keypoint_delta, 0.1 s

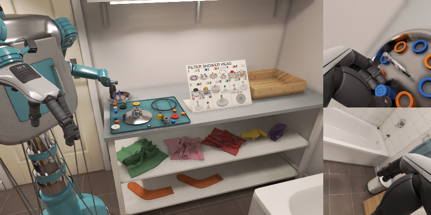R -228 236 363, 0 100 0, 88 0 -48, 96, tips 15 -12 123, 21 106 124, 4 106 125. L -372 643 1408, 0 100 0, -3 0 -100, 21, tips 14 -27 124, 24 -63 125, 6 -64 124. Base. Camera 1465, -1 47 88, 100 3 0

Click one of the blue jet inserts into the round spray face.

R500500500 L500497500500499496500499505t500501500i500498500m500499500 B500500500
